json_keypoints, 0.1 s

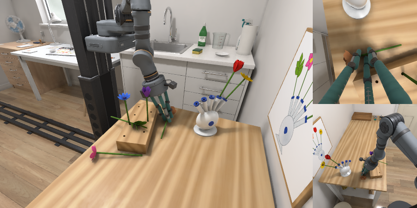R 535 -247 23, 38 5 -93, 54 -83 18, 25. Base. Camera 733 -818 464, -35 78 -52, 91 41 0
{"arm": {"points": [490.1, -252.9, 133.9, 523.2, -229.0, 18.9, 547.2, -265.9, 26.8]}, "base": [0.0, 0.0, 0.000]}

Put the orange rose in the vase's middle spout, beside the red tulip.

{"arm": {"points": [492.9, -253.1, 129.6, 531.3, -235.3, 16.3, 547.0, -259.6, 21.7]}, "base": [0.1, 0.0, 0.000]}
